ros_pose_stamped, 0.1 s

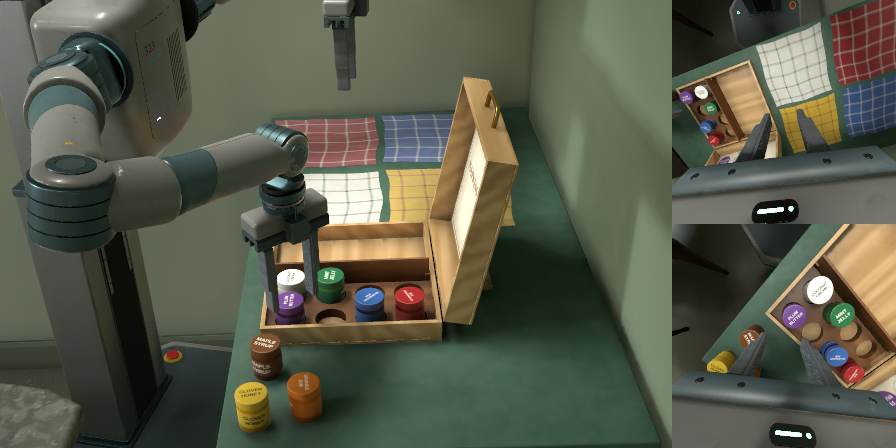R 446 -327 909, 0 0 -100, 67 74 0, 63. L 448 89 1108, 0 -1 -100, -5 100 -1, 47. Base. Camera 829 -1424 1751, -23 82 -52, 97 23 -5
right_pose: {position: {x: 0.4456, y: -0.3265, z: 0.9090}, orientation: {x: -0.357, y: -0.934, z: -0.001, w: 0.002}}
right_gripper: {position: 0.0627}
left_pose: {position: {x: 0.4484, y: 0.0889, z: 1.1081}, orientation: {x: -0.023, y: 1.000, z: -0.003, w: 0.000}}
left_gripper: {position: 0.0468}
base: {forward: 0.0000, left: 0.0000, turn_left: 0.000}

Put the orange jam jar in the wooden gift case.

right_pose: {position: {x: 0.4638, y: -0.3797, z: 0.9098}, orientation: {x: -0.358, y: -0.934, z: 0.001, w: 0.000}}
left_pose: {position: {x: 0.4483, y: 0.0888, z: 1.1083}, orientation: {x: -0.023, y: 1.000, z: -0.003, w: 0.001}}
